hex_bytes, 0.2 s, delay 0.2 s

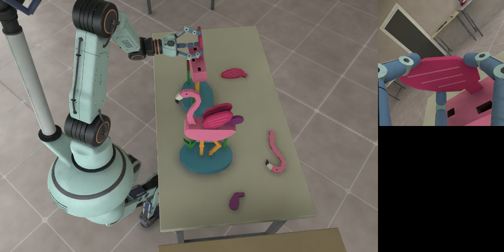R 29 855 959, 99 0 13, 4 96 -29, 72, tips 0 -41 146, 37 23 146, -40 24 146. Base. Camera 1201, -1 84 54, 100 1 0

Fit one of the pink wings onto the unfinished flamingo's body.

8078138027E57F783399A8008008008008008008037F67F3800800800
